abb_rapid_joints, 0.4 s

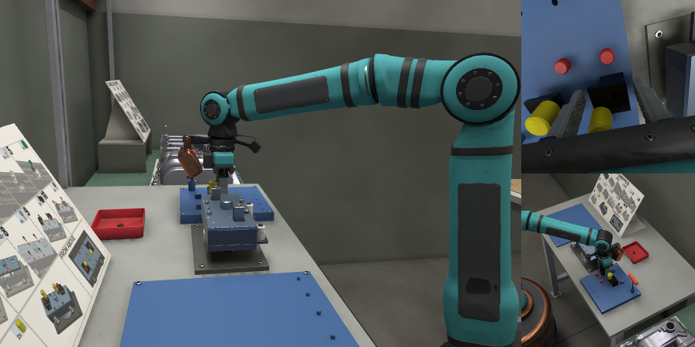R joints 24 1 101 0 78 -39, 616 -245 937, 0 0 -100, -26 96 0, 62. Camera 450 753 1241, 7 -97 -23, -100 -8 3
MoveAbsJ [23.8,1.3,100.7,-0.1,77.9,-39.1], vmax, fine, tool0;
g_MoveTo 62.3;

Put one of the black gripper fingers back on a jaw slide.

MoveAbsJ [23.7,1.3,101.0,0.0,77.5,-39.1], vmax, fine, tool0;
g_MoveTo 22.3;
